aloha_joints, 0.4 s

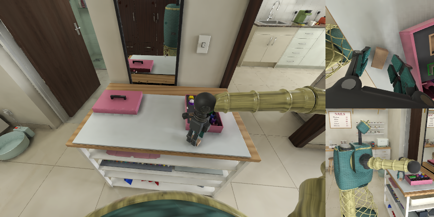R joints 105 62 69 137 90 80 35, 503 -226 50, -1 -1 -100, 62 -78 0, 58. Torso joints 582. Base. Head -7 43. Camera 133 -11 616, 73 -9 -68, -12 -99 0
[1.834, 1.088, 1.203, 2.390, 1.565, 1.399, 0.608, 0.52, 0.582, 0.000, 0.000, 0.000, -0.119, 0.745]

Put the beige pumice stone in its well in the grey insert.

[1.825, 1.086, 1.194, 2.390, 1.549, 1.389, 0.611, 0.52, 0.582, 0.000, 0.000, 0.000, -0.118, 0.745]
